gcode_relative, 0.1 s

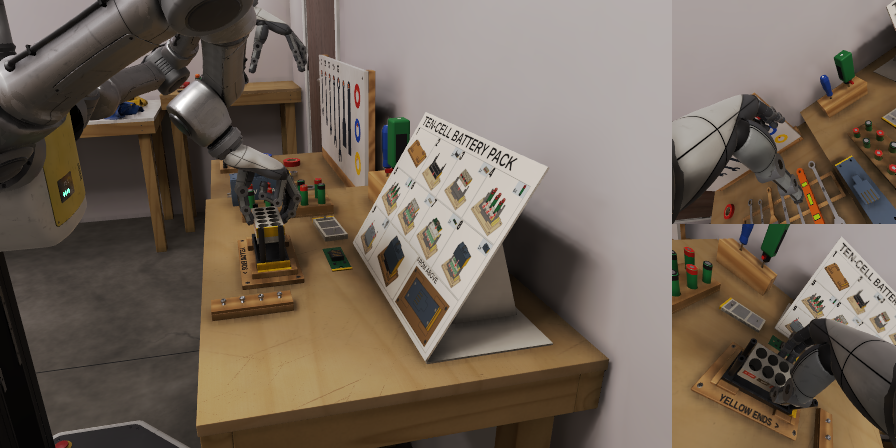R 481 -74 96, 0 1 -100, 100 -1 0, 45, tips 13 19 134, 26 80 136, 7 81 135, -11 47 60. L 560 368 326, 0 0 -100, -100 0 0, 104, tips 9 10 133, 25 -112 135, 6 -113 135, -11 -113 131. Base. Camera 419 -1038 448, 18 91 -36, 98 -21 -2

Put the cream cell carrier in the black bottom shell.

T1 G91 G1 X0.5 Y0.0 Z-9.6 A0.0 B0.0 C0.0 S30.5
